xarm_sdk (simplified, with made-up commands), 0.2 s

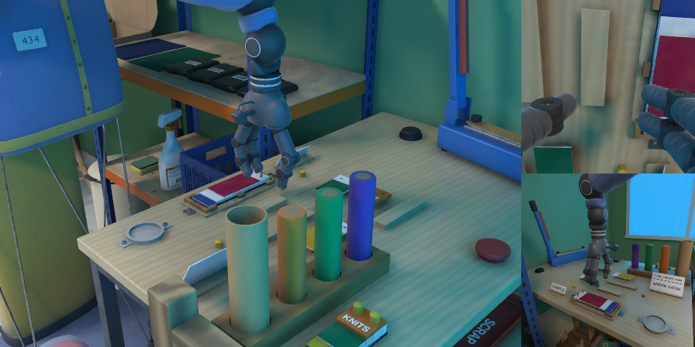R 698 114 70, -1 0 -100, -99 11 1, 62, tips 0 -43 177, 15 42 178, -15 41 178. Camera 1415 -709 603, -60 67 -44, 75 66 -2
arm.set_servo_cartesian([698.1, 114.2, 70.3, 179.4, -0.1, -96.1])
arm.set_gripper_position(344)
arm.move_thumb(0.0, -42.7, 176.7)
arm.move_index(15.2, 41.6, 177.8)
arm.move_middle(-15.2, 41.5, 178.1)

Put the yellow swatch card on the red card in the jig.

arm.set_servo_cartesian([749.5, 107.9, 70.5, 179.8, -0.1, -96.1])
arm.set_gripper_position(345)
arm.move_thumb(0.0, -42.9, 176.7)
arm.move_index(15.2, 41.1, 177.8)
arm.move_middle(-15.2, 41.0, 178.1)
